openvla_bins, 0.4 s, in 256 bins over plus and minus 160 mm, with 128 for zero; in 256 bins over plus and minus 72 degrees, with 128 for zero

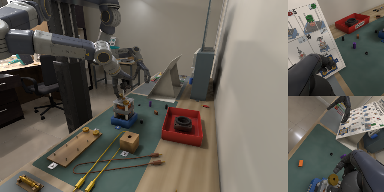R -113 -12 714, -1 92 39, 50 -33 80, 18, tips 15 24 124, 16 69 125, 7 44 69, -10 41 60, -22 40 55. L -29 -117 1050, -25 97 3, -82 -23 52, 95, tips 15 8 124, 21 -101 126, 4 -102 125, -13 -102 121, -28 -100 105. Base. Camera 1202, 2 -92 -39

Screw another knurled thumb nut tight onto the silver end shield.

128 129 128 128 128 128 50 128 128 128 128 128 127 127 128 131 128 127 131 129 128 130 128 128 128 128 128 128 253 128 128 128 128 128 128 128 128 128 128 128 128 128 128 128 128 128 128
